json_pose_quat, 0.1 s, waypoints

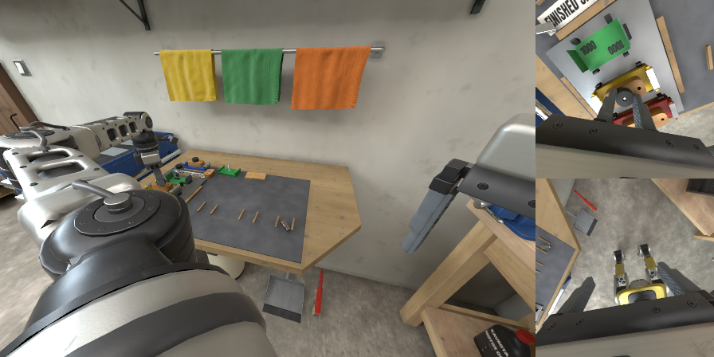R 278 29 282, 0 0 -100, 0 -100 0, 110. L 72 751 73, 0 0 -100, -1 -100 0, 29. Base. Head 56 32. Camera 90 74 429, 47 70 -54, 83 -56 0
{"right": {"position": [0.278, 0.029, 0.282], "rotation": [0.000, 1.000, 0.000, 0.000], "gripper": 0.110}, "left": {"position": [0.072, 0.751, 0.073], "rotation": [0.001, 1.000, -0.004, 0.001], "gripper": 0.029}, "base": [0.000, 0.000, 0.000], "head": [0.977, 0.566]}

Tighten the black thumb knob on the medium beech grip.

{"right": {"position": [0.278, 0.028, 0.282]}, "left": {"position": [0.071, 0.751, 0.073], "rotation": [0.002, 0.973, -0.230, 0.001], "gripper": 0.023}, "head": [0.972, 0.568]}
